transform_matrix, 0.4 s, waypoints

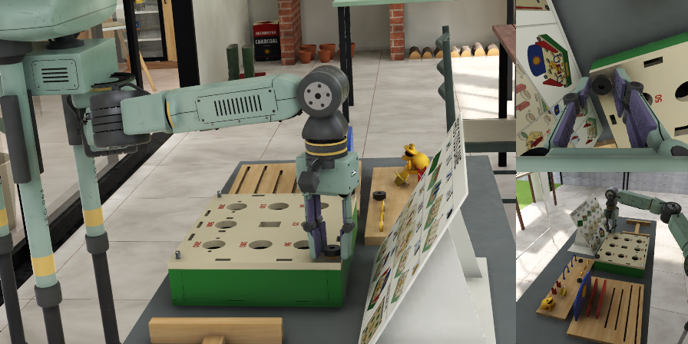R 724 -391 103, 0 0 -100, -96 30 0, 34. Base. Camera 876 -1640 611, -20 94 -29, 98 18 -7
matrix: -0.296 -0.955 0.003 0.724 -0.955 0.296 -0.001 -0.391 0.000 -0.003 -1.000 0.103; gripper: 0.034
base: 0.000 0.000 0.000

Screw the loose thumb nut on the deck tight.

matrix: 0.572 -0.820 0.003 0.724 -0.820 -0.572 0.001 -0.391 0.001 -0.003 -1.000 0.104
